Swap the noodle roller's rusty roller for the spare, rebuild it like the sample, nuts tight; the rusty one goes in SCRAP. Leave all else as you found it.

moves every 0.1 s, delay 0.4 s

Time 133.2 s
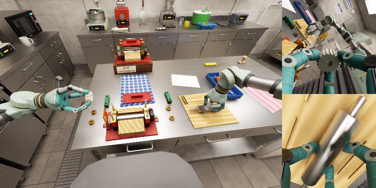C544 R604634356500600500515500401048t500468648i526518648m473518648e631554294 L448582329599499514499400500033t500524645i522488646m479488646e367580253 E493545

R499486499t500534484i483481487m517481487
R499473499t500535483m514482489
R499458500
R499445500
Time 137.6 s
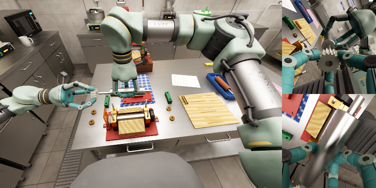C544 R488580332500600499514499401026t500468647i506514640m494514640e558526328 L454579330599503514503400501033t500524645i522488646m479488646e368579256 E493545

hold
L506498499
hold
hold
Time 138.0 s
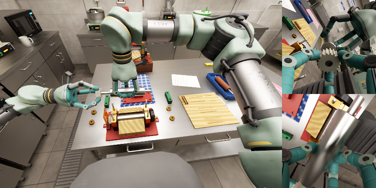C544 R488580332500600499514499401026t500468647i506514640m494514640e558526328 L459579330599503514503400501033t500524645i522488646m479488646e369580258 E493545

hold
hold
L502498498
L503498498
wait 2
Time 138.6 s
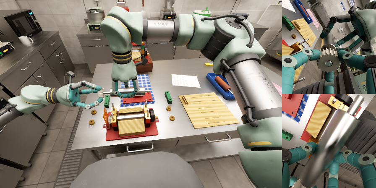C544 R488580332500600499514499401026t500468647i506514640m494514640e558526328 L460579331599503514503400500033t500524645i522488646m479488646e370580260 E493545

hold
Lt500493497i491505497m510506496
L501498499501500500500t500498499i497502499m503502499
Lt500501500i501500500m499500500
Lt500502500i502499500m498499500
L502499498501500500500t500503500i502498500m497498500
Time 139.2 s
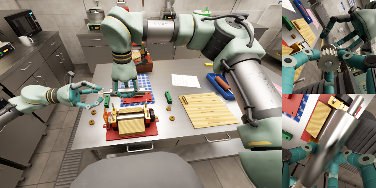C544 R488580332500600499514499401026t500468647i506514640m494514640e558526328 L461579331599503514503400501033t500524645i522488646m479488646e370580260 E493545

Lt500504500i503498500m497498500
Lt500512501i510494500m489494500
L499498498m490494500
L485497496500500501500t500509501
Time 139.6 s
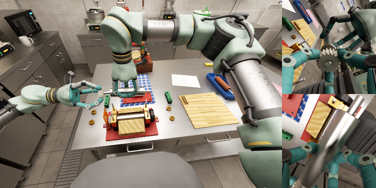C544 R488580332500600499514499401026t500468647i506514640m494514640e558526328 L461579331599503514503400500038t500526646i524487646m477487646e370580260 E493545

L470497495500500502500
L462500493499500507500i502499500
R501496497 L462504494498500513500
R501506497501500499500 L467507496498500519500
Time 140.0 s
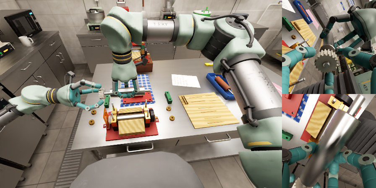C544 R488580332500600499514499401026t500468647i506514640m494514640e558526328 L460579331599503514503400499058t500537646i532482646m468482646e370581260 E493545

R502517496501500498500 L471510500497500523500
R503527497501501497500 L479514507497500525500
R502530497501501497500 L487517514497500525500
R502531497501501497500 L496519522497500525500
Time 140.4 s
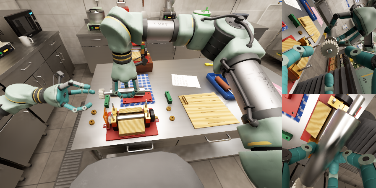C544 R488580332500600499514499401026t500468647i506514640m494514640e558526328 L448580329598512514512401501063t500540647i534480646m466480646e367576255 E493545

R502531497501500498500 L502520526497500525500e514485538
R502530497 L506521529497500525500e517483541
R502527498 L507522530497500525500
R502517497 L507522530497499525500
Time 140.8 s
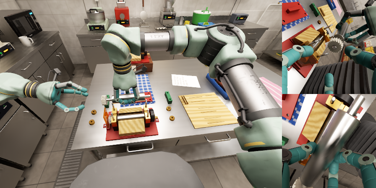C544 R488590331504600500513499401026t500468647i506514640m494514640e557530329 L441586332591538513538408504064t500540647i535480646m466480646e365569256 E493545

R501506498 L507523530497499525500
L507522530497499525500
L507523530497500525500
L508522530498500525500
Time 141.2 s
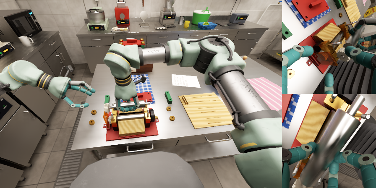C544 R489602331505600500513500401026t500468647i506514640m494514640e556538330 L441595342577563510562422508064t500540647i535480646m466480646e370564268 E493545

L508523530498500525500
L508523530498500525500
L508523530497500525500
L507523530497500525500
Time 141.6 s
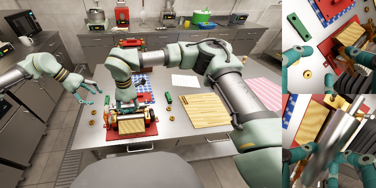C544 R488604331505600500513500401026t500468647i506514640m494514640e556540331 L442604352557582507581443511064t500540647i535480646m466480646e378558281 E493545

L507524527497500523500
L506529521499500518500
L504532513499500513500
L502525506
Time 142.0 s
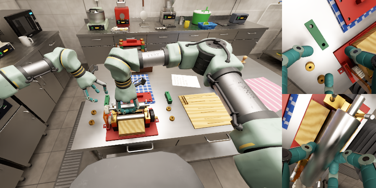C544 R488604330505600500513500401026t500468647i506514640m494514640e556540330 L444613363531595504594468513064t500540647i535480646m466480646e391553295 E493545

L501513501
hold
hold
hold
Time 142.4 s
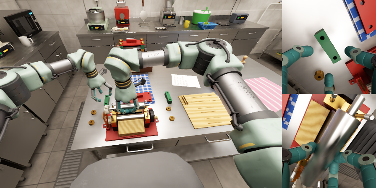C544 R488604330505600500513500401026t500468647i506514640m494514640e555540330 L444623370512599501598488513064t500540647i535480646m466480646e405553305 E493545

hold
hold
hold
R502495499
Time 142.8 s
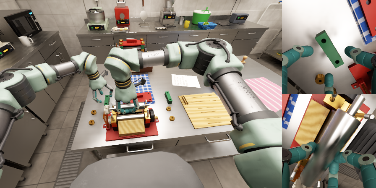C544 R488604330505600500513500401026t500468647i506514640m494514640e555540330 L444625370510599501599490513064t500540647i535480646m466480646e408555306 E493545

hold
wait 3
R501496498501500501500
R501499498500500503500
R501509498
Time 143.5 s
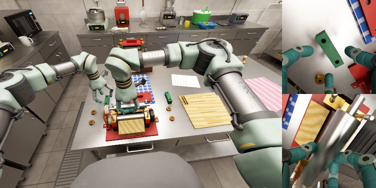C544 R489604331505600500513500401026t500468647i506514640m494514640e556540330 L444625370510599501599490513064t500540647i535480646m466480646e408555306 E493545

R501518499
R501519498
R500512499
R500505498
R500502498
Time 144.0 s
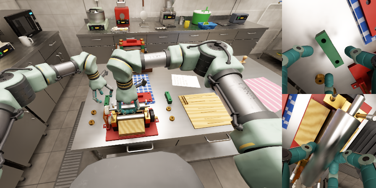C544 R488606331502600500513500401026t500468647i506514640m494514640e557541331 L444625370511599501599489513064t500540647i535480646m466480646e408555306 E493545

hold
hold
hold
hold
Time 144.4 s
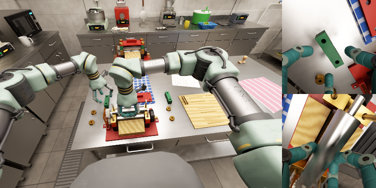C544 R488612330502600500513499401026t500468647i506514640m494514640e557546331 L444625370510599501599489513064t500540647i535480646m466480646e408555306 E493545

R501500499
R501504499
R501507499
R501506498
hold
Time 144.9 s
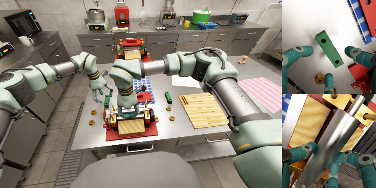C544 R488613330502600500513499401026t500468647i506514640m494514640e557547331 L444625370510599501599490513064t500540647i535480646m466480646e408555306 E493545

R501498498
hold
hold
R501501498t500519493i492491494m508491494
